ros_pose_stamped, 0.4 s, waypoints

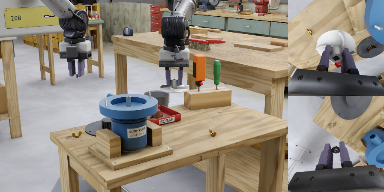R 309 63 232, 0 0 -100, 64 77 0, 19. L 523 314 208, 1 1 -100, -63 -78 -1, 27. Base. Camera 1582 -454 526, -82 50 -27, 53 85 -2
right_pose: {position: {x: 0.3094, y: 0.0626, z: 0.2317}, orientation: {x: 0.343, y: 0.939, z: 0.000, w: 0.001}}
right_gripper: {position: 0.0194}
left_pose: {position: {x: 0.5226, y: 0.3140, z: 0.2082}, orientation: {x: -0.943, y: 0.334, z: -0.003, w: 0.004}}
left_gripper: {position: 0.0269}
base: {forward: 0.0000, left: 0.0000, turn_left: 0.000}

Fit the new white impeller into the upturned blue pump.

right_pose: {position: {x: 0.3096, y: 0.0624, z: 0.2316}, orientation: {x: 0.343, y: 0.939, z: 0.000, w: 0.001}}
right_gripper: {position: 0.0000}
left_pose: {position: {x: 0.5251, y: 0.2496, z: 0.2489}, orientation: {x: -0.937, y: 0.348, z: -0.004, w: 0.004}}
left_gripper: {position: 0.0010}
